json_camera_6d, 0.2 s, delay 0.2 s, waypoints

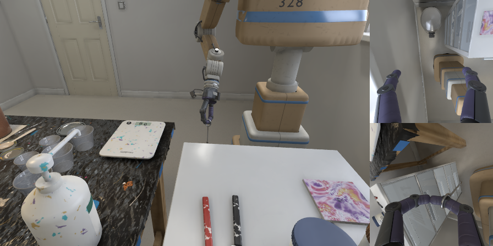R 82 7 813, -16 98 -14, 42 19 89, 0, tips 0 -9 130, 0 4 128. L 652 -114 383, 1 87 49, -99 -4 10, 126, tips 0 75 146, 0 -74 147. Camera 514, -1 -87 -49
{"right": {"position": [0.082, 0.007, 0.813], "rotation": [-0.893, -0.084, 0.442, 0.420, 0.195, 0.886], "gripper": 0.000, "thumb": [0.000, -0.009, 0.130], "index": [0.000, 0.004, 0.128]}, "left": {"position": [0.652, -0.114, 0.383], "rotation": [-0.111, 0.491, -0.864, -0.994, -0.042, 0.104], "gripper": 0.126, "thumb": [0.000, 0.075, 0.146], "index": [0.000, -0.074, 0.147]}}

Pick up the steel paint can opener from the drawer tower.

{"right": {"position": [0.080, 0.004, 0.795], "rotation": [-0.883, -0.081, 0.461, 0.440, 0.194, 0.877], "gripper": 0.000, "thumb": [0.000, -0.006, 0.129], "index": [0.000, 0.003, 0.129]}, "left": {"position": [0.653, -0.115, 0.384], "rotation": [-0.111, 0.491, -0.864, -0.994, -0.041, 0.104], "gripper": 0.126, "thumb": [0.000, 0.075, 0.146], "index": [0.000, -0.074, 0.147]}}
